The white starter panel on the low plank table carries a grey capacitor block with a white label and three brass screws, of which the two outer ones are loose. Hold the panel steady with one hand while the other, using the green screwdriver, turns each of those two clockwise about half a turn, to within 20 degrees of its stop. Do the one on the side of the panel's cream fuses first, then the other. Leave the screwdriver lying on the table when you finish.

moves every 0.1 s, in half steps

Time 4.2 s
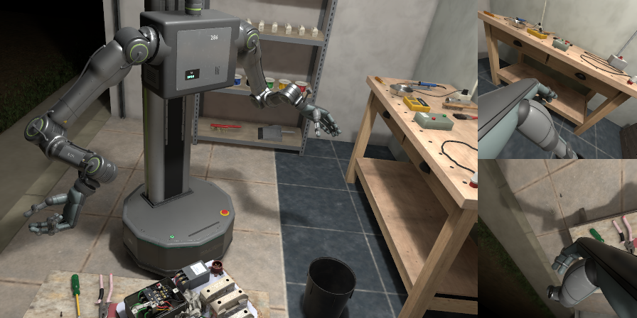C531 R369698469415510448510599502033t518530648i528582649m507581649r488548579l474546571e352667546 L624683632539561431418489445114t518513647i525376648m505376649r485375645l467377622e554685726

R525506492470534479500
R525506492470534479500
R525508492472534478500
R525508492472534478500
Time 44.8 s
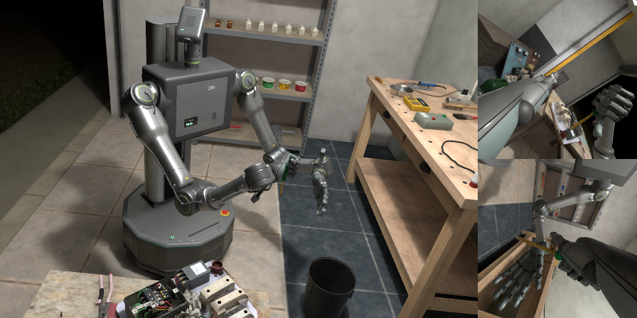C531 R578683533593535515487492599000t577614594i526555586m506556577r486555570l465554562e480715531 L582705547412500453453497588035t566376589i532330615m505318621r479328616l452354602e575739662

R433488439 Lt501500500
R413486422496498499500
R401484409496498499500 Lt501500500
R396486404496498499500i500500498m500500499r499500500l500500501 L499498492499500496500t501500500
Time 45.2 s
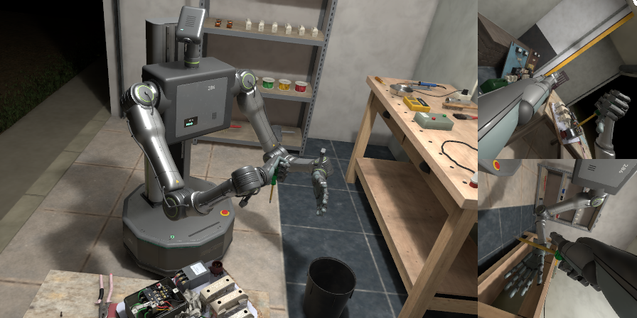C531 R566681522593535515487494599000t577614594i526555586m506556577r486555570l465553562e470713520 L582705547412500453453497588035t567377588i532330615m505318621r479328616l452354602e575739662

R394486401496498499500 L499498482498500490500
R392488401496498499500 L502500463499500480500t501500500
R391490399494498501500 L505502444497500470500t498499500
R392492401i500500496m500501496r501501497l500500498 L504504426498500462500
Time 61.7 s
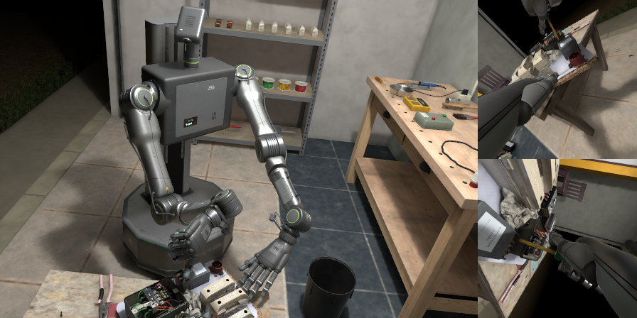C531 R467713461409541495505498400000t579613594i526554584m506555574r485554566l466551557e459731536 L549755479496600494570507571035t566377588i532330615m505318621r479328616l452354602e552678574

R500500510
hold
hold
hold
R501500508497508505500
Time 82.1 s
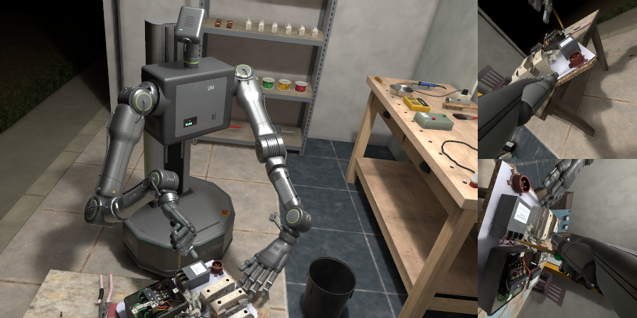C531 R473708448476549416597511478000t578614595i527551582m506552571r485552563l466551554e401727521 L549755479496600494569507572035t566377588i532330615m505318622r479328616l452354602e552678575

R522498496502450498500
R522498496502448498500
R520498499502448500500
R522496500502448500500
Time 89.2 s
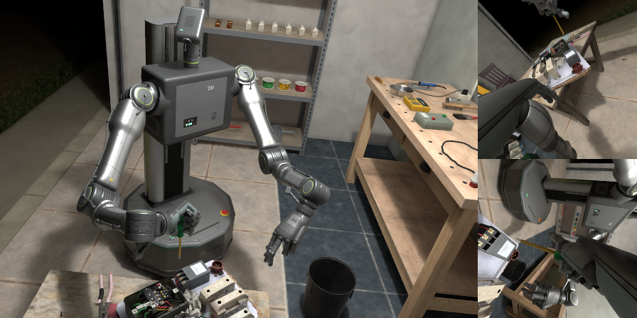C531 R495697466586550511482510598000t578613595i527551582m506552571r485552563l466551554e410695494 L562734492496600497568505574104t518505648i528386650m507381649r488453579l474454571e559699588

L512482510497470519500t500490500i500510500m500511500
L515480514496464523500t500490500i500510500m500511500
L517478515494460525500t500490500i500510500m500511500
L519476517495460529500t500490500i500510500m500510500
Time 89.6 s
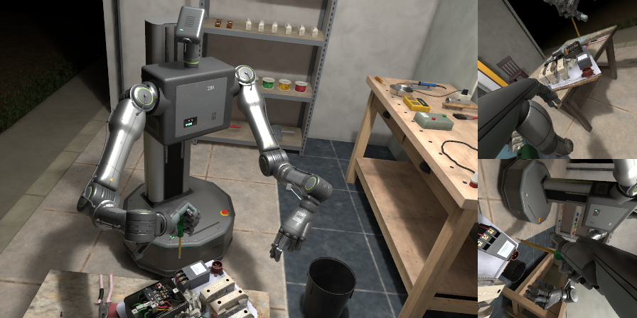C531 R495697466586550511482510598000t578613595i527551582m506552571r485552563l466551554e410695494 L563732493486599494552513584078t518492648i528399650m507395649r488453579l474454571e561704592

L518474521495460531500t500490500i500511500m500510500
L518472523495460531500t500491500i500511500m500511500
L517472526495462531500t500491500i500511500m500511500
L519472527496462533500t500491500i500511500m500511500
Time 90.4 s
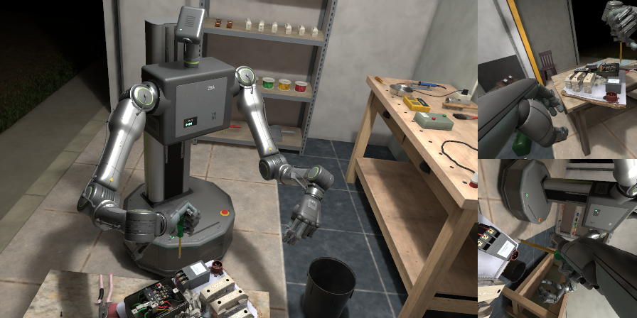C531 R495697466586550511482510598000t578613595i527551582m506552571r485552563l466551554e410695494 L568723500458587477504528596029t518469648i528423650m507422649r488453579l474454571e564719607

R512468510498504500500 L515472538492468538500m500501500
R531452525498506500500 L515472542493468540500t500499500i500500499m500502500
R552444544498508500500 L514474546493470540500t500498500
R576448564500508500500 L514474548493470542500
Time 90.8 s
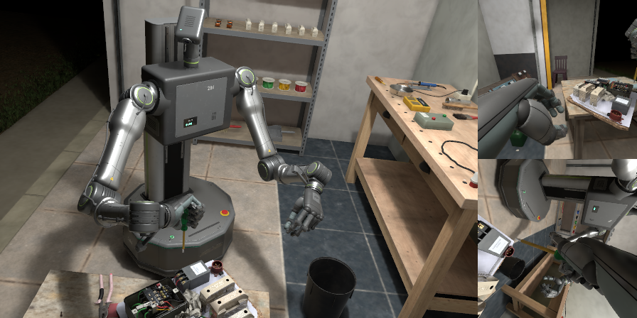C531 R499691469586550508484511598000t578613595i527551582m506552571r485552563l466551554e411694493 L570718506445576464481530593024t518466649i528424649m507424649r488453579l474454571e564726616

R592456577500508500500 L513476551493472542500
R604466586500508500500 L511476553493474542500
R607474589500506500500 L510476557491474542500
R609482593500506500500 L508476559491476544500
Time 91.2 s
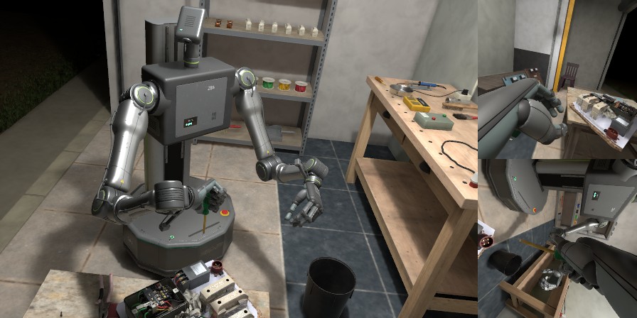C531 R515685481586550504489511599000t578613595i527551582m506552571r485552563l466551554e422698495 L572713513436560452460526588023t518465648i528424649m507424649r488453579l474454571e563733626

R609486593500506498500 L505476562489478544500
R609490593500506498500 L503478566489480544500
R609492593 L502478569489480544500
R607496593500504500500 L500478573490482546500
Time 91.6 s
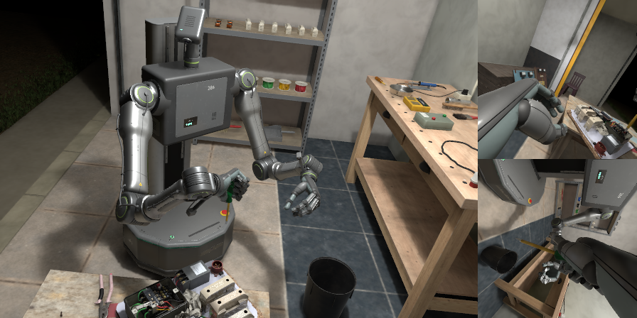C531 R532684496587550501492511599000t578613595i527551582m506552571r485552563l466551554e439705501 L572709523430541441443519580023t518465648i528424649m507424649r488453579l474454571e560740638

R609498593500504500500 L498478573488484547500
R607500593500506500500 L497478578488486547500
R607500593500506500500 L495480576487488545500
R607500593500506500500 L494480572489490542500
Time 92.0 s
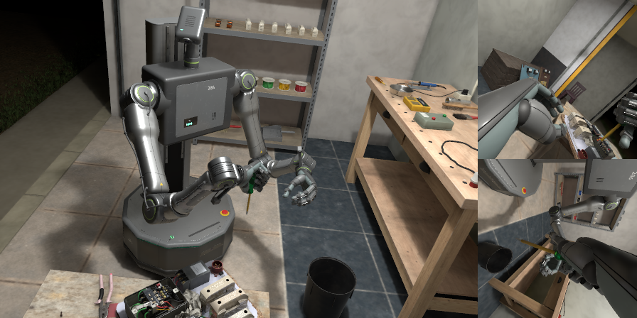C531 R550684510587550499495511599000t578613595i527551582m506552571r485552563l466551554e459710511 L572705535428518433433508574023t518464648i528424649m507424649r488453579l474454571e556745651

R607500591 L492484562490492536500
R607502591500504500500 L492486548493496528500
R602504586500504500500 L494490534493498519500
R590502578500506500500 L495492519496500513500
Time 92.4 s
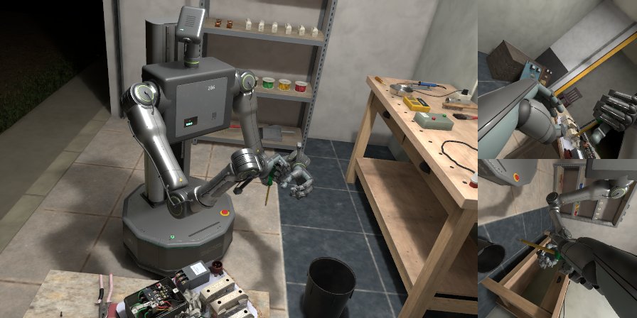C531 R568685525586550497497511599000t578613595i527551582m506552571r485552563l466551554e477712526 L571702543429502429429499571023t518464648i528424649m507424649r488453579l474454571e552748660

R576502566 L498496511
R557500551 L499498504500500502500
R539500536
L498498500
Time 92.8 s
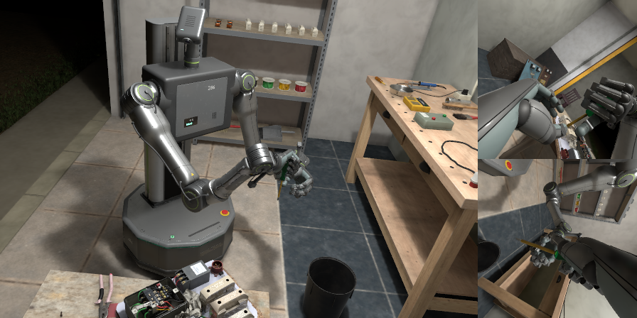C531 R579686534586550495499511599000t578613595i527551582m506552571r485552563l466551554e487712537 L571701544429500429429497571023t518464648i528424649m507424649r488453579l474454571e552749661

R508498509
hold
hold
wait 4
R496498499 L496498499
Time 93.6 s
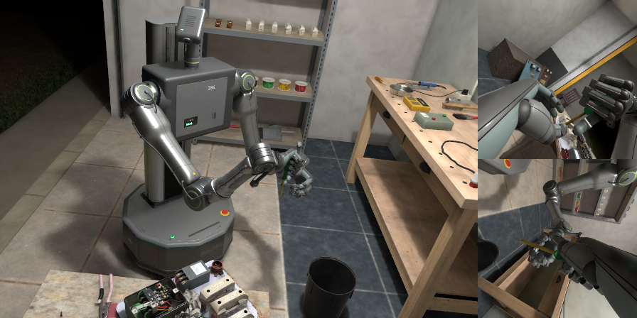C531 R580686535586550495499511599000t578613595i527551582m506552571r485552563l466551554e488712538 L571701544429500429429497571023t518464648i528424649m507424649r488453579l474454571e552749661

hold
hold
R496498499
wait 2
L495498495t500499500i500499501m500501500
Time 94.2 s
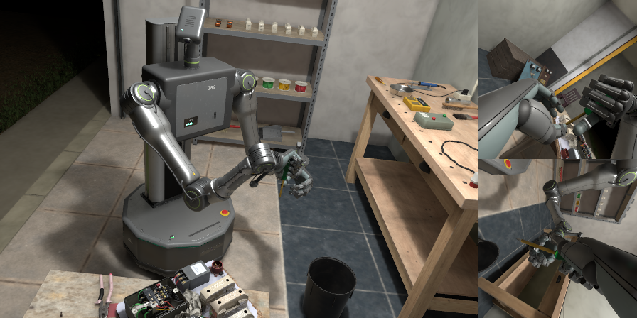C531 R580686534586550495499511599000t578613595i527551582m506552571r485552563l466551554e488712537 L571701544429500429429497571023t518464648i528424649m507424649r488453579l474454571e551749661

L490500490t500498499i500499500
L483500483t500499500i500502500
L476500480i500502500
L474500478
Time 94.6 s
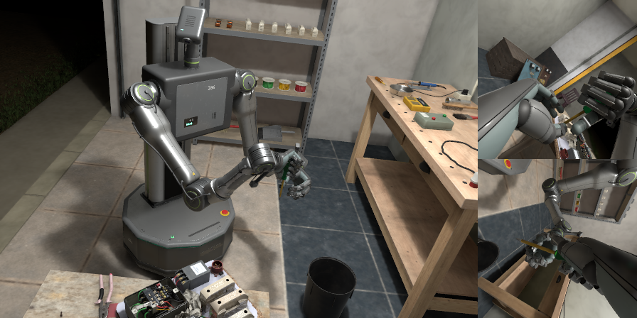C531 R580686534586550495500511599000t578613595i527551582m506552571r485552563l466551554e488712537 L568702541429500429429497571021t518463648i528425649m507425649r488453579l474454571e549749658

L476500478
L479500481
L483500485
L486500488
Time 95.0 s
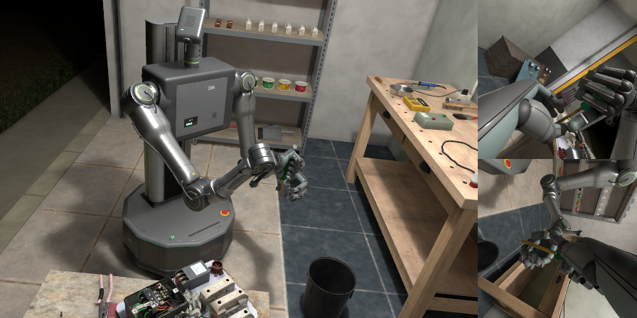C531 R580686534586550495500511599000t578613595i527551582m506552571r485552563l466551554e488712537 L565702538429500429429497571021t518463648i528425649m507425649r488453579l474454571e544750654

L490500491
hold
hold
hold
Lt499497500i500502500m501502500
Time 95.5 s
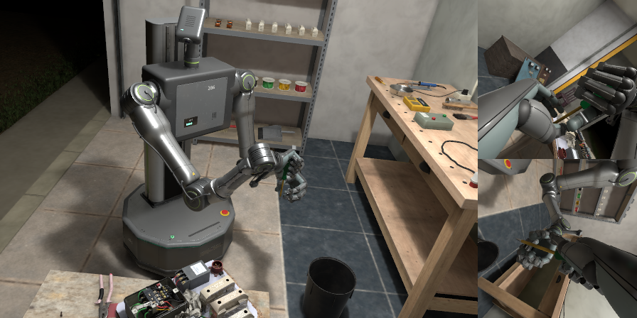C531 R580686534586550495499511599000t578613595i527551582m506552571r485552563l466551554e488712537 L564702537429500429429497571021t518463648i528425649m507425649r488453579l474454571e542750653

Lt499494500i500505500m501505500
Lt500494500i500505500m500505500
Lt500494500i500506500m500506500
L498498500t500494500i500506500m500506500
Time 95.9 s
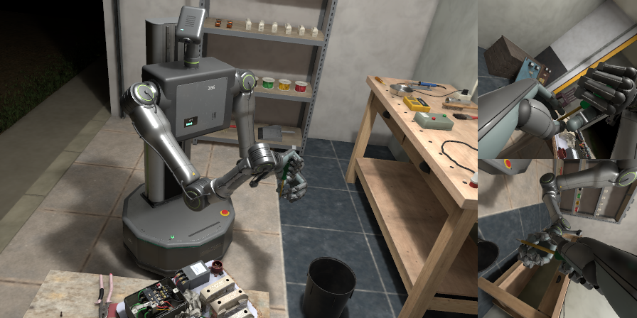C531 R580686534586550495499511599000t578613595i527551582m506552571r485552563l466551554e488712537 L564702537429500429429497571008t518457649i528432650m508431649r488453579l474454571e542750653

Lt500498500i500506500m500506500
R498498502500502500500 Lt500500499i500506500m500506500
Lt500495498i500502499m500502499
Lt501489497i499502498m500502498r500499498l501500499
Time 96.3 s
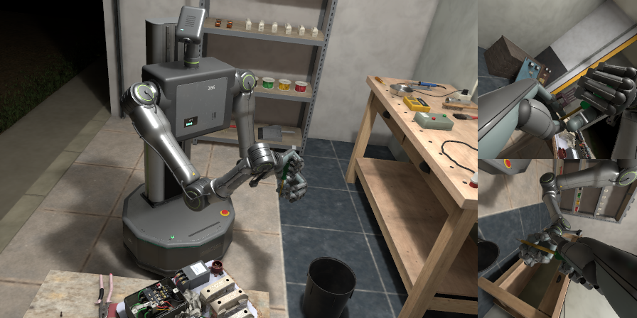C531 R580686534586550494500511599000t578613595i527551582m506552571r485552563l466551554e488712538 L564702537429500429429497571004t518457649i529436650m508435650r488453579l474454571e542750653

Lt501485496i499503498m499503498r500500496l501499497
Lt501485496m499504498
Lt501487496i499505498m499505497r500500496l501499497
R498496500500500500500 Li498506498r500500496l501499497
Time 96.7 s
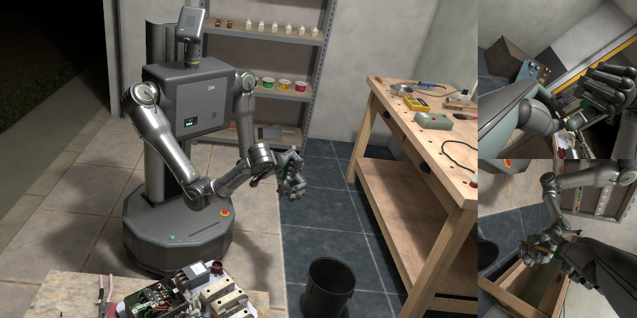C531 R580686534586550494500511599000t578613595i527551582m506552571r485552563l466551554e488713538 L564702537429500429429497571002t517454648i529435649m507434649r488452574l475452567e542750653

hold
Lr500499497l500500497
Lr500499497l500500497
hold
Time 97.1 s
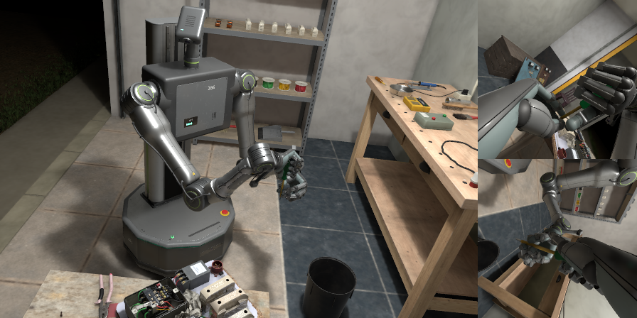C531 R580686534587550494500511599000t578613595i527551582m506552571r485552563l466551554e488712538 L564702537429500429429497571002t517454648i528435649m507434649r489452570l475452563e542750652

Lr500499497l500499497
hold
hold
Ri500501497m500502498r500502499l500500501 Lr499498499l500499499
Ri500504501m500502505r500501508l500500507
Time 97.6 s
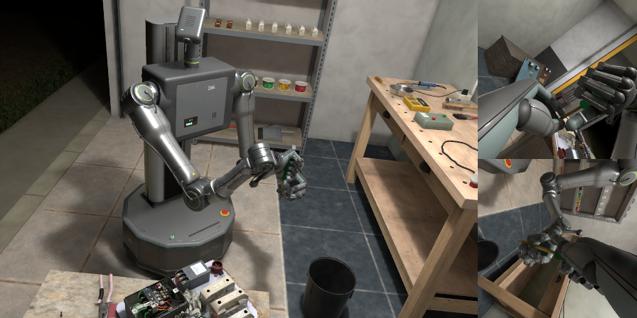C531 R580686534587550494500511599000t578613595i527551582m506552571r485552563l466551554e488712538 L564702537429500429429497571002t517454648i528435649m507434649r488451567l474451561e542750652

Ri500506503m500505513r501503516l500504515
Ri500508505m500506516r501504518l500504519
R496498503i500508503m500505513r500503513l500504513
Ri500506502m500504508r500502508l500501507
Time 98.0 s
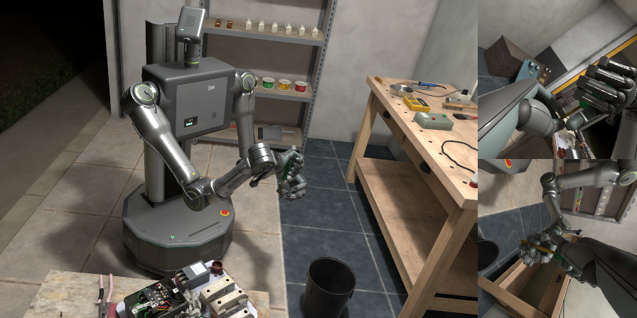C531 R580685534587550494500511599000t577613595i526558588m506558588r486555582l466554573e488712538 L564702537429500429429497571002t517454648i528435649m507435649r488449567l474450561e542750653

Rt498501500i501505501m500503504r500501504
Rr500501502l500500501
hold
Ri500500499
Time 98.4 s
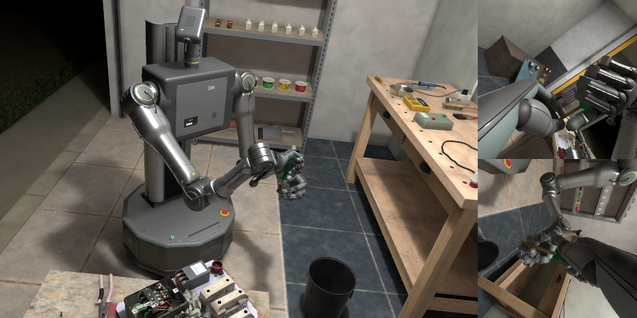C531 R580686534586550494500511599000t576614595i527563589m506560592r486556586l466554575e488712538 L564702537429500429429497571002t517455648i528435649m507435649r488449567l474450561e542750652

Ri500505506m500503507r500504508l499503507
Ri500505508m500505509
Ri500505508m500505507r500505507
Rt501500500i500500502
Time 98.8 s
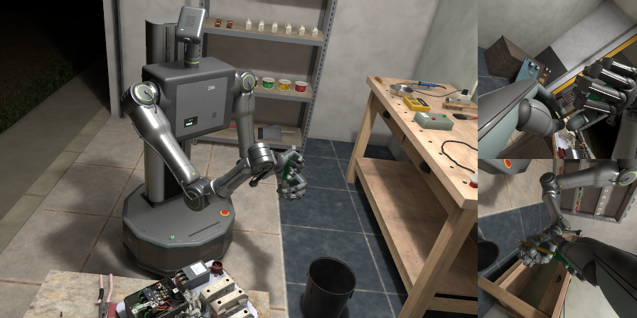C531 R580686535586550494500511599000t576614595i527568597m506565600r486561594l465557582e488712538 L564702537429500429429497571002t517454648i528435649m507435649r488449567l474450561e542750652

Ri500498499r500501501
hold
hold
Ri501502507m499505510r500504509l500504507
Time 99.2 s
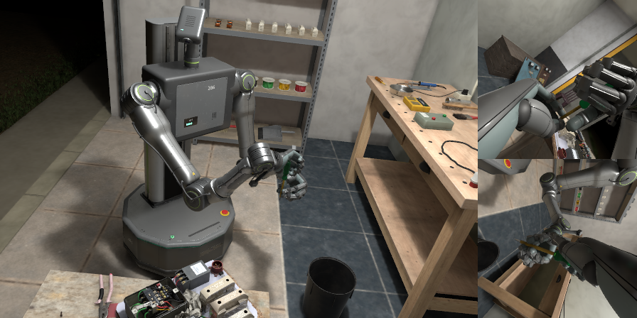C531 R580686535586550494500511599000t577614595i527566596m506565600r486561595l465557582e488712538 L564702537429500429429497571002t517454648i528435649m507435649r488449567l474450561e542750652

Ri501508514m498511517r500507517l500506511
Ri502514518m498522524r499518522l498515520
Ri501521520m498527522r499523520l497520519
Ri501520514m499521513r499519512
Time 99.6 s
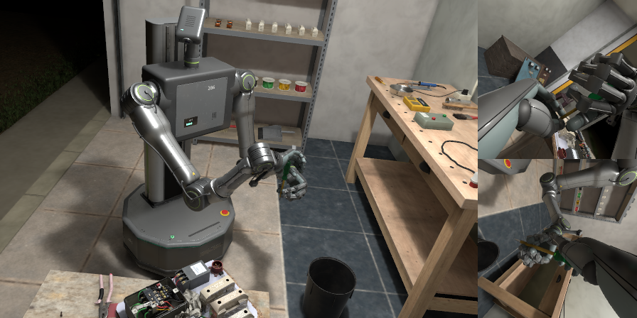C531 R580686534586550494500511599000t577614595i528584621m503591629r485583622l463576606e488712538 L564702537429500429429497571002t517454648i528435649m507435649r488449567l474450561e542750652

Ri500515508m501513506r499514506l499510505
Rr500508503
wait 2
Ri499501500
Rm501501500
hold
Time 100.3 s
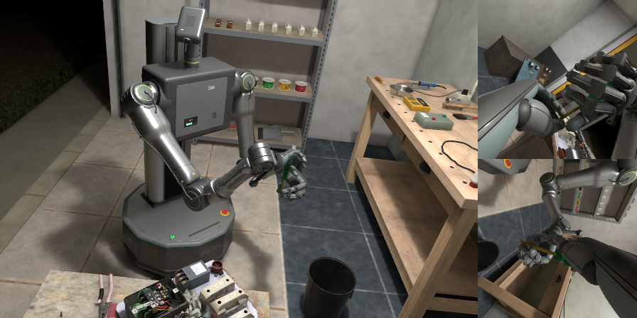C531 R580686534586550494500511599000t577614595i528596625m505600632r485593626l462582608e488712538 L564702537429500429429497571002t517454648i528435649m507435649r488449567l474450561e542750652

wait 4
R496496501
R492494503
R483490505
R471484507
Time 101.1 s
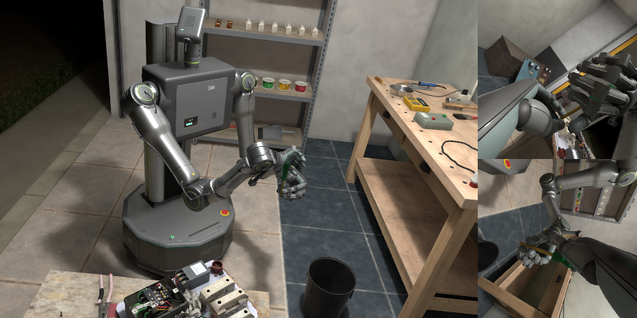C531 R579685535586550494500511599000t577614595i527596625m506600632r485593626l462582608e488713538 L564702537429500429429497571002t517454648i528435649m507435649r488449567l474450561e542750652

R459476509
R449470511
R443466510 Lt501488496i499506498m500504499r500499499
R439466509
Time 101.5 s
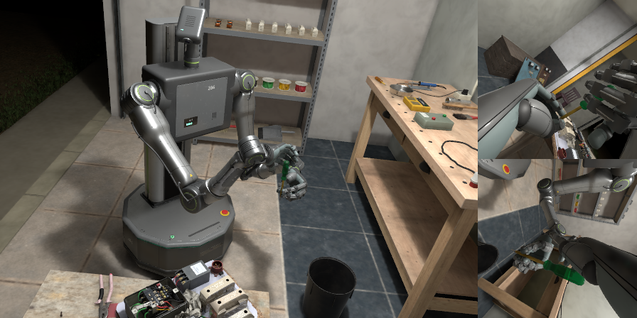C531 R572681536586550494500511599000t577614595i527596625m506600632r485593626l462582608e485713535 L564702537429500429429497571002t517454648i528435649m507434649r488449567l474450561e542750652

R439464509
R439466509
R444468508
R452472506
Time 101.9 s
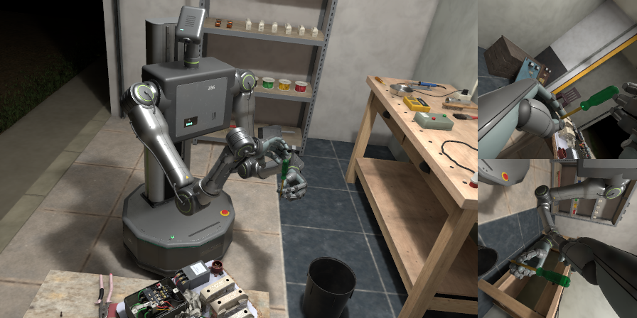C531 R561675537586550494500511599000t577614595i527596625m506600632r485593626l462582608e482713531 L564702537429500429429497571002t517454648i528435649m507434650r488449566l474450560e542750652

R462476504
R472482503
R480488503
Lm500506497
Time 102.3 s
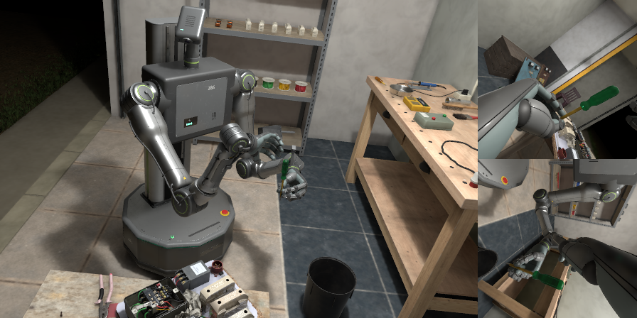C531 R557672538586550494500511599000t577614595i527596625m506600632r485593626l462582608e479712527 L564702537429500429429497571002t517454648i528435649m507434650r488449566l474450560e542750652

hold
hold
hold
Rt502497502i500501503
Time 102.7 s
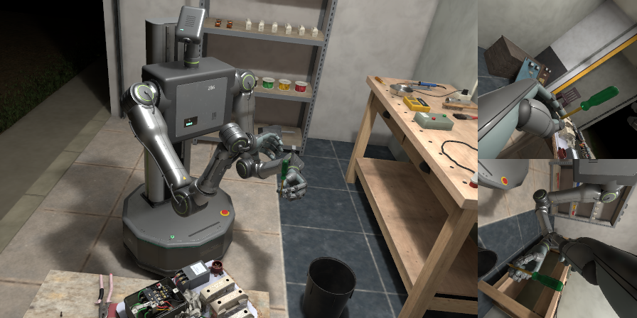C531 R556672538586550494500511599000t577614595i527596625m506600632r485593626l462582608e479712527 L564702537429500429429497571002t517455648i528435649m508434649r488449566l474450560e542750652

Rt511476517i500506514m500503504r500495498l500499500
Rt507438539i500517522m501507508r500478493l501492497
Rt475406549i501524518m501514512r502462476l507474485
Rt434400534i501519508m502520512r503464461l510468473
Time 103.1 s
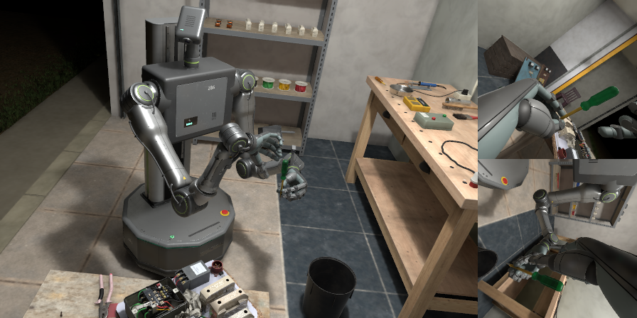C531 R556672538586550494500511599060t573538642i528620648m506612644r486562610l462560599e479712527 L564702537429500429429497571002t517455648i528435649m508434649r488449566l474450560e542750652

Rt442435515i500508502r503478466l515477471
Rt462466499i500502500m501508503l509493481
Rt486488497r501499492l503498490
Rt492494498r500499495l501500495
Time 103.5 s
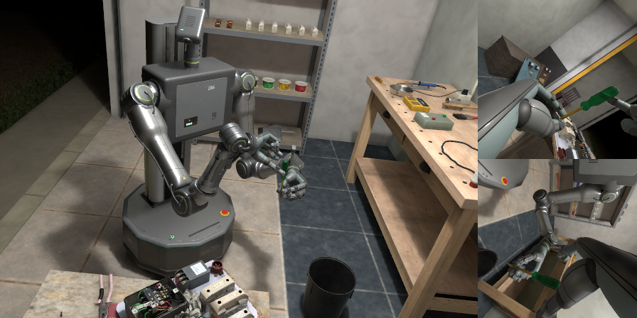C531 R556672538586550494500511599114t520488647i528624648m508624649r488549581l475547573e479712527 L564702537429500429429497571002t517455648i528435649m508434649r488449566l474450560e542750652

R498498500500500498500t496503500i500496500m500496500
R500500500501500494500t499508501i500492501m500492500
R500504498502500486500t500511501i500490500m500489500r500500499l500500499
R502506498504498477500t500511500i500491500m500489500
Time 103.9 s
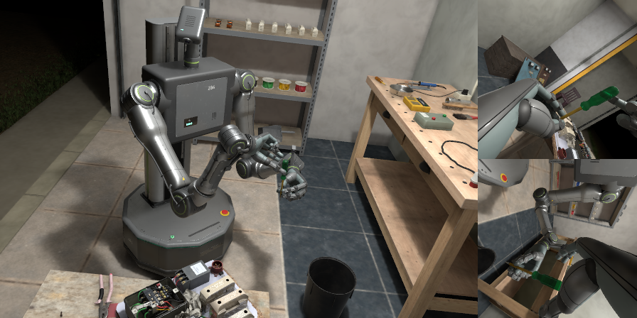C531 R557673538588546495500511599099t518498648i528614649m508615649r488548579l475547571e478713527 L564702537429500429429497571002t517455648i528435649m508434649r488449566l474450560e542750652

R504510497507498468500t500511500i500490500m500489500
R506512497508498462500t500510500i500490500m500490500 Lt503488496
R507514495507498458500t500510500i500490500m500489500
R507514495507498458500t500511500i500490500m500489500
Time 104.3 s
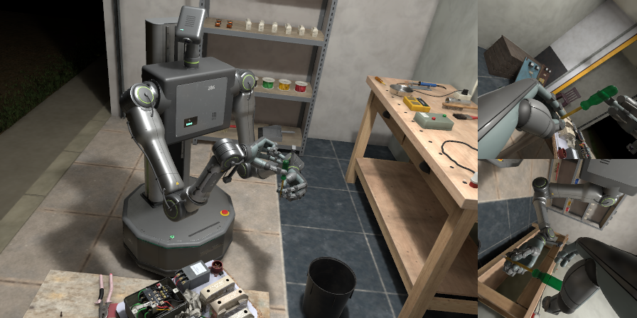C531 R558674537596528498501506600073t518510648i528601649m508601649r488548579l475547571e471721531 L564702537429500429429497571002t518455648i528435649m508434649r488449566l474450560e542750652

R507512495507498460500t500510500i500489500m500489500
R506510497508498464500t500510500i500489500m500489500
R506508497505498471500t500509500i500489500m500489500
R504506499504498477500t500509500i500489500m500489500
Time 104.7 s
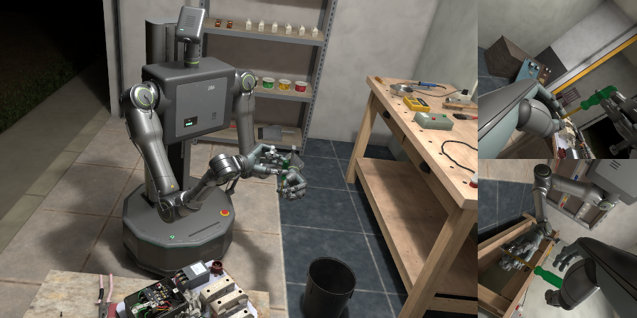C531 R560675536600509499500503600046t518523648i528587649m507587649r488548579l475547571e464729536 L564702537429500429429497571002t518455648i528435649m508434649r488449566l474450560e542750652

R502504500502500486500t500509500i500489500m500489500
R500502500501500492500t500510500i500489500m500490500
Rt500511500i500489500m500490500
Rt500511500i500495500m500495500
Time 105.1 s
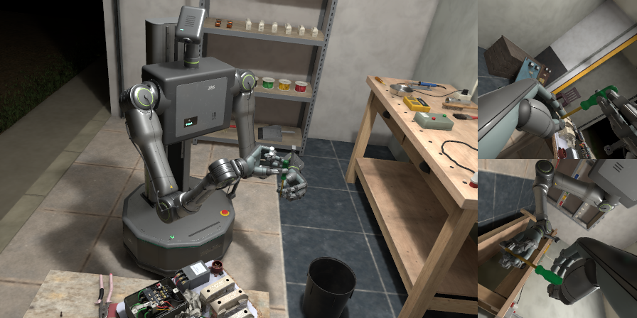C531 R560675536600504500500502600021t518535648i528574649m507574649r488548579l475547571e463731538 L564702537429500429429497571002t518455648i528435649m508434649r488449566l474450560e542750652

Rt500504500i500495500m500495500
Rt500506498i500496499m500497499
Rt502520493i498488496m499490495r500501497l500500497
Rt503532487i497484494m499485493r500500496l501500497
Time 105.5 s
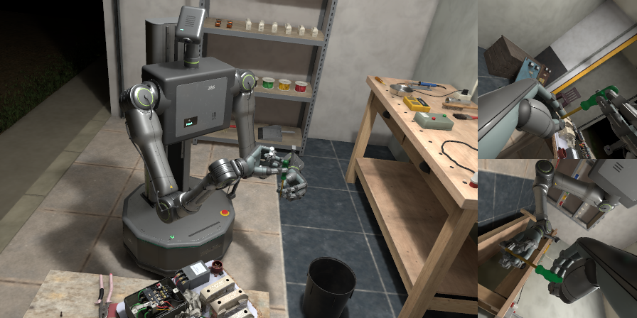C531 R560675536600504500500502600016t518538648i528572649m507572649r488548577l474547569e463731538 L564702537429500429429497571002t518455648i528435649m508434649r488449566l474450560e542750652

Rt503530488m499486493l501501497
Ri498484494m499485493r500500497l501501497
Rt503527490r500500497l501501497
Rr500500497l500500497
